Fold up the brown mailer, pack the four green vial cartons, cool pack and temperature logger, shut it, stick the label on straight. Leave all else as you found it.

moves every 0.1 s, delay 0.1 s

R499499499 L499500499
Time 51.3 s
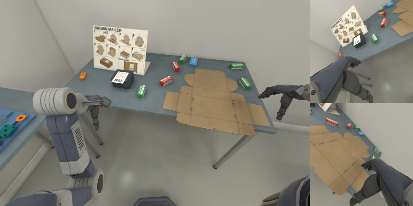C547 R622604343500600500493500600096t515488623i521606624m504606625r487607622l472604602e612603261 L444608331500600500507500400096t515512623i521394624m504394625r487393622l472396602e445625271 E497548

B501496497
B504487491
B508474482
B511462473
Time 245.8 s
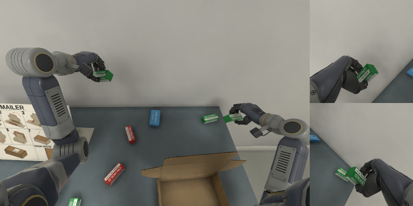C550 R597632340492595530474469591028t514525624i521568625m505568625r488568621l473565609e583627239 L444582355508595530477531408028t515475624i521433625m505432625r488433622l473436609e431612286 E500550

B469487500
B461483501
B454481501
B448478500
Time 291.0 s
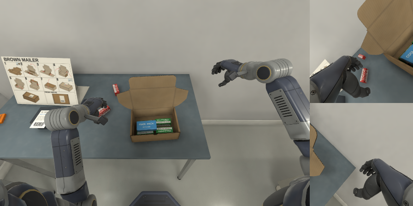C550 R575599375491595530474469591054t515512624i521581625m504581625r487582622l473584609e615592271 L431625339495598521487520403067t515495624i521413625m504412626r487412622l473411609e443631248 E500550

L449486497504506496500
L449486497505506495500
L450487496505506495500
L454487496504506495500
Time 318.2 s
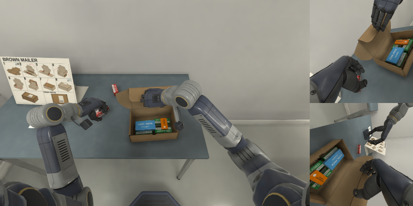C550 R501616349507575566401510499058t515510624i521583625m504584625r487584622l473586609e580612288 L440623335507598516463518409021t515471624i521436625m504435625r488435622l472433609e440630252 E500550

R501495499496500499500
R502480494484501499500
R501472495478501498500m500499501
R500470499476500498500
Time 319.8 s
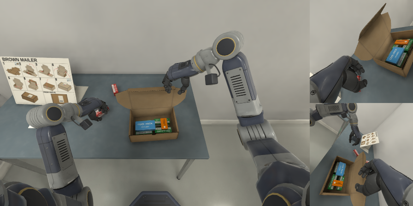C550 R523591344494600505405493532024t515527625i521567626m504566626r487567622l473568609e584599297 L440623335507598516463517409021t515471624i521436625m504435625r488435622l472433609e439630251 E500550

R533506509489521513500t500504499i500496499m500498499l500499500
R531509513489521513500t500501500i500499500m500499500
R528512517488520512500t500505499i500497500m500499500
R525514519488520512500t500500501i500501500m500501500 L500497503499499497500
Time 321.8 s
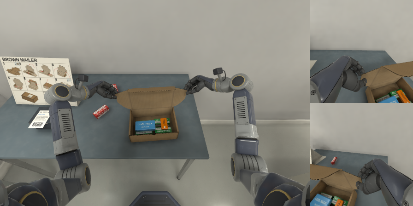C550 R540618371429570494491500600014t515533624i521562625m504562625r487561622l473563609e579618279 L451618362570571509512500401013t515466623i521439625m504438625r488439622l472437609e434625268 E500550

R493506499t500504500i500496500m500496500r500494500l500495500 L507507499t500499501r500506500
Rt500504500i500496500m500496500r500494500l500495500 Li500504500m500505500r500506500l500506500
Rt500504500i500496500m500495500r500495499l500495500 Lt500497500i500504500m500505500r500506499l500506500
Rt500504500i500496500m500495500l500495500 Lt500496500i500504500m500505500
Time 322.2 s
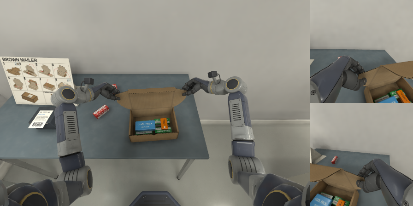C550 R538621371429571494491500600005t515537624i521557625m504557625r487554622l472557609e577619278 L453621362570571509513500401008t515466624i521442625m504443625r488446622l472443609e436626267 E500550

Rt500501500i500495500m500495500r500499500 Lt500496500i500504500m500505500
Rt500499500i500495500m500496500 Lt500496500i500504500m500504500r500501500
Rt501513495i500495497m500498498r501498499l500498500 Lt500501500i500504500m500500499
Rt503527488i499490494m501496496r501496498 Lt501491497i500503498m500503498r500503500l500503500
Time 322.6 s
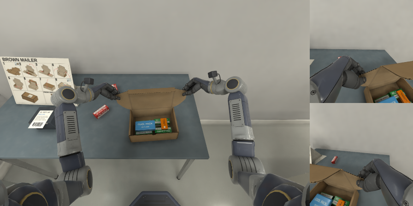C550 R538621371429571494491500600000t515537625i521552625m504552625r488552622l472553609e577619278 L453621362570571509513500401001t515463625i521447625m504447626r488449622l472447609e436626267 E500550

Rt504531485i499488493m501494496 Lt502478491i499509496m500506497
Rt504530486i499486494 Lt504467484i499515493m501509496
R500499499500501500500t504531484i499484492m500491496r500496498 Lt504468484i499517492m501510495r501505498
R500499498500502500500i498483492 L501499498500499500500m501511495r501506497
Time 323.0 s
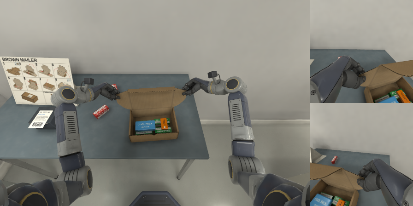C550 R538621371430571494492500600000t516541624i524553625m504554625r488552621l472551609e577619277 L453621362570571509513500401000t516459624i521447625m504447625r487451622l472450609e436626267 E500550

R499499493500506500500 L502499494500494500500i498518491l500501500
R499499488500511500500 L503500489500489500500r501504498
R497499484500516500500 L504500485500485500500
R495499481500519500500 L507499484500482499500
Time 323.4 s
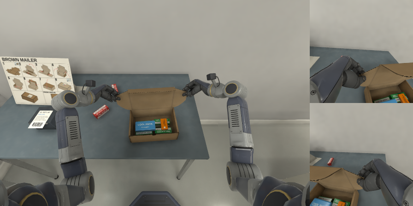C550 R538621368430571503504500600000t516541623i522553625m504554625r487551621l472551609e576622273 L454621360568571517524500403000t516460624i522448625m504448625r487452621l472450609e438628262 E500550

R491500480500522500500 L512500483500478499500
R486500479500524501500 L516500482500476499500
R481500480500525501500 L521500483500475499500
R478501482499526501500i498481491m501491495 L524501486500475499500
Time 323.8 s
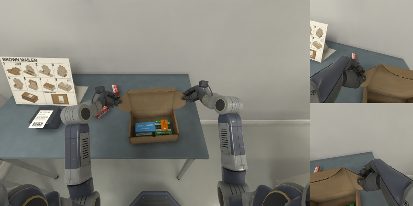C550 R535620361437571531543499590000t516542623i522555625m504553625r487549620l472551609e564630257 L458621353556571542560500420000t517459624i523446625m504449625r488454620l472451609e447632247 E500550

R476501486499525501500 L525501489500475499500t501469483r500499501
R476502489500525500500t502529484i498479490m501493496 L526501493500475500500m501507496r500501500
R476502493500523500500 L526501497500477500500
R476502495500519501500 L524501500500480499500t498469484i497519492
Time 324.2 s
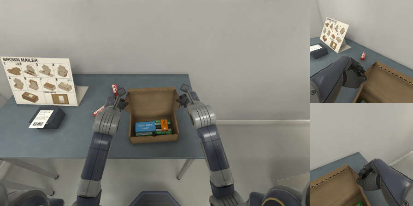C550 R528620357453571553574499567000t518542623i522556626m505552624r488548620l472551609e560631254 L466621351536571561586501449000t520459624i523445625m505449625r488455620l472451609e448632246 E500550

R479502497499513501500t499529485i497480491 L519501501500486499500
R483501498499508501500 L515501501500492499500t497470484i498521490
hold
R491500499500496500500t497522490i491483493m500496499 L507501500t498477489i501517493m500508496
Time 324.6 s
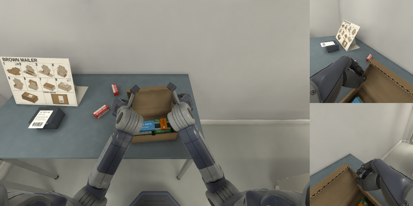C550 R525621357463571560585500552000t523541624i529557626m505551623r488548620l472551609e559630259 L469621351524571567594501465000t519459624i520443626m505447625r488456620l472451609e449631253 E500550

R499501499500487500500t497508497i496493498m500499500 L501501500499513499500t499492497i499506498m500503499
R508501500500478500500t500499500i501500500m500501500r500501500l500501500 L492502500499522499500t500501500i498500500m500499500r500499500l500499500
R515500502500473501500t500498500i503501500m500502500r500502500l500502500 L485502500499527498500t500502500i499498500m500497500r500497500l500497500
R518499506500472501500t499501500i501500500m500501500r500501500l500501500 L480501503500528499500t499500500i499500500m500498500r500499500l500499500
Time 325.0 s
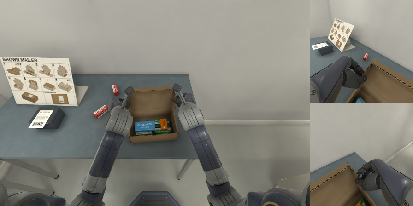C550 R527621357452571551573500568001t523539624i527559626m505552624r488548619l472552609e560631255 L466621351537571560585500447001t519461624i519442626m505447625r488455620l472450609e448632248 E500550

R521495508501474500500t499500500i501500500m500502500r500502500l500502500e513498505 L476496505501526499500t499501500i500499500m500498500r500498500l500498500
R523490507501477500500t498497500i500503499m500504500r500507501l500506500 L475490504501523499500t499504500i499496500m500495500r500494500l500495500
R525483502501483500500t496486500i498511499m500513501r500513501l501513500 L475483498501517500500t498512500i501489499m500489500r500484501l500482500
R525480500501488502500t495495500i496502499m500505501r500508501l500507500 L476480496502512498500t498505500i502499499m499495500r500491501l501493500
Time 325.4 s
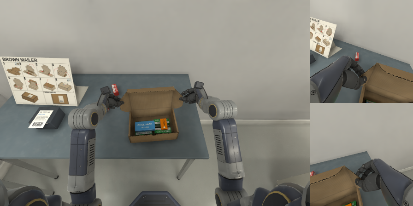C550 R538617359436571530542500591011t520535624i527563626m505558624r488556620l473559609e566630257 L456617351557571542559500419012t518466624i518437626m505440625r488447620l472442610e447632247 E500550

R520488515505487513500t496491500i496506500m499510501r500510501l501509500e507495516 L478488512507512488500t498510500i502494499m499491500r499485502l500490500
R514498534509485525500t497486500i498511500m499514500r500517501l500512501e501495520 L480497531512515477500t498515500i501488500m499486500r499480501l500485500
R508505538507483522500t498480500i498518500m500521500r500517501l499519501e506490528 L484505537510517479500t499520500i501481500m500480500r500481501l499482500
R502510532503481510500i498514500m500515500r500512501l499517500 L492510531505519490500r500488500l500486499
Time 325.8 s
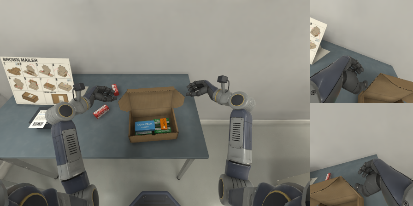C550 R543614369417551521524500597036t516522624i524573626m504572625r488571622l473572610e568628264 L448614360578551537543500410037t515479624i520427625m504427625r487428622l472427610e443631254 E500550

R494514521501480503500i498507500r500509500l500510499 L503514521502520498500m500493500r500491500l501492499
R488517510500481501500r500506500 L510517512500519500500l500495500
R490513503500487500500m500501500 L509513505500513500500l500497500
R495505500
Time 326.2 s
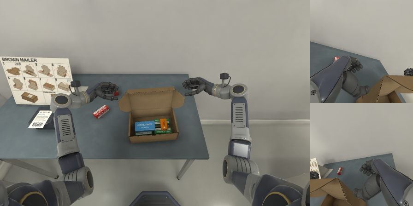C550 R540620376412547495494500600058t515510624i522583626m504583625r488583622l472585609e573620278 L450621367588547512514500401058t515490624i521417625m504417625r487416622l472414609e436626266 E500550

hold
hold
R489502492500493500500 L510502491500506500500
R478504486501486500500 L519504485501512500500
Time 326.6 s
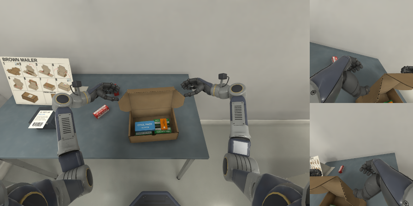C550 R538621374412547491489500599058t515510624i522583626m504583625r488583622l473585609e573620280 L452621365588547509510501400058t515490624i521417625m504417625r487416622l473414609e436626267 E500550

R479502486501486500500 L519503486501512500500
R485500488500489500500 L515500490500510500500
R487499490500489500500 L514499492500510500500
R486499491500488500500 L515499494500511500500
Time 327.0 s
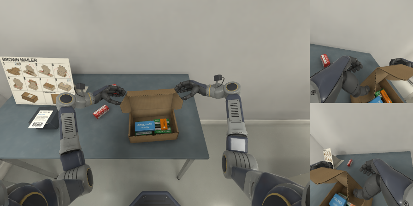C550 R530622369415547475471499596058t514511624i522583626m504583625r488583622l473585609e573618282 L460622360588547494493501400058t515490624i521417625m504417625r487416622l473414609e436625268 E500550

R485499492500488500500 L516499495500513501500t500500501
R484500492500488499500 L517499496500513501500
R483499494500489499500t502499500 L517499497500511500500t501500501
R484499495500490500500 L516499498500509500500
